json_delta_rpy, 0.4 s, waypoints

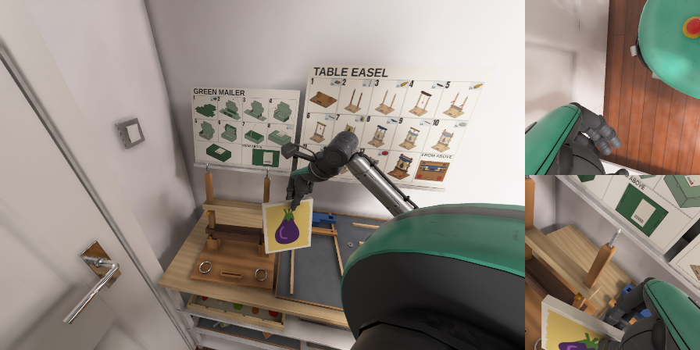R 346 -357 1107, -4 27 -96, 87 -46 -17, 6, tips 15 34 125, 22 55 126, 6 56 125, -10 43 56, -22 41 51. L 4 360 482, -68 16 -72, -73 -9 67, 25, tips 15 -27 124, 21 -67 126, 4 -66 125, -12 -68 122, -27 -70 109. Base. Head -36 31. Camera 83 -53 1450, 68 -50 -53, -59 -81 1

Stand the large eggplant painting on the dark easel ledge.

{"right": {"position": {"x": 79.7, "y": 74.5, "z": 5.2}, "rotation": {"roll": 4.7, "pitch": -2.5, "yaw": -10.7}, "grip": 0.00, "thumb": {"thumb_x": 3.0, "thumb_y": 24.0, "thumb_z": -9.0}, "index": {"index_x": -2.0, "index_y": -16.0, "index_z": -6.0}, "middle": {"middle_x": -0.3, "middle_y": -7.9, "middle_z": -3.8}, "ring": {"ring_x": -0.3, "ring_y": -0.5, "ring_z": 0.4}, "little": {"little_x": 0.4, "little_y": 0.0, "little_z": 0.1}}, "left": {"position": {"x": -0.1, "y": 0.1, "z": 0.1}, "thumb": {"thumb_x": 0.1, "thumb_y": 0.2, "thumb_z": 0.0}, "index": {"index_x": 0.0, "index_y": 0.1, "index_z": -0.8}, "middle": {"middle_x": 0.0, "middle_y": 0.7, "middle_z": 0.1}, "little": {"little_x": 0.0, "little_y": -0.6, "little_z": 0.2}}, "head": {"pan": 0.1, "tilt": 0.0}}
